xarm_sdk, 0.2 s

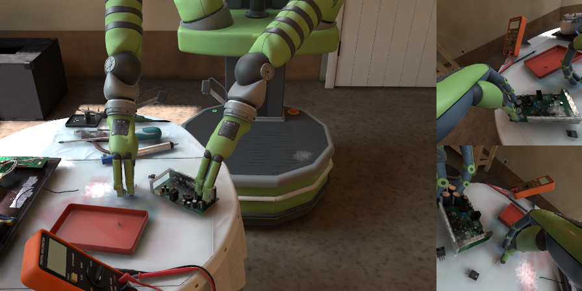R 820 -283 19, 6 -4 -100, 100 5 6, 12, tips 15 28 146, 23 55 144, 6 55 144. L 855 -108 46, 3 -23 -97, -98 20 -8, 24, tips 15 -19 147, 24 -55 146, 6 -61 143. Camera 1600 -34 604, -85 -6 -52, -6 100 -2
right.set_servo_cartesian([820.4, -283.3, 19.4, 176.8, 2.5, 92.8])
right.set_gripper_position(87)
right.move_thumb(15.1, 27.6, 146.3)
right.move_index(23.0, 54.6, 144.0)
right.move_middle(6.1, 54.7, 143.9)
left.set_servo_cartesian([855.0, -107.9, 46.3, -175.1, -12.8, -102.9])
left.set_gripper_position(173)
left.move_thumb(14.7, -19.2, 146.8)
left.move_index(24.3, -55.4, 146.1)
left.move_middle(6.5, -61.0, 143.0)

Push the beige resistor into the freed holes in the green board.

right.set_servo_cartesian([817.9, -285.2, 19.2, 176.8, 2.5, 92.8])
right.set_gripper_position(85)
right.move_thumb(15.0, 27.1, 146.2)
right.move_index(23.1, 54.7, 144.2)
right.move_middle(6.0, 54.8, 144.1)
left.set_servo_cartesian([855.0, -107.8, 46.7, -175.1, -12.9, -102.9])
left.set_gripper_position(61)
left.move_thumb(21.1, -57.3, 143.8)
left.move_index(17.2, -23.8, 129.0)
left.move_middle(6.4, -48.3, 137.2)
